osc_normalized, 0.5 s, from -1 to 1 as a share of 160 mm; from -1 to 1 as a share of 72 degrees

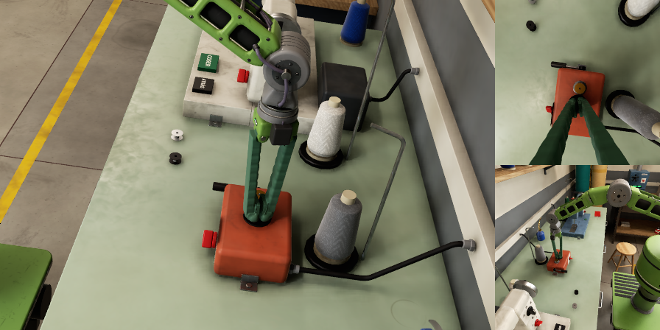R 52 -747 94, 0 0 -100, 27 -96 0, 0. Camera -837 -673 886, 79 -3 -61, 6 -99 13

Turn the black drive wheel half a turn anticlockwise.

[-0.001, 0.000, -0.033, 0.003, -0.001, 0.476, 1.00]
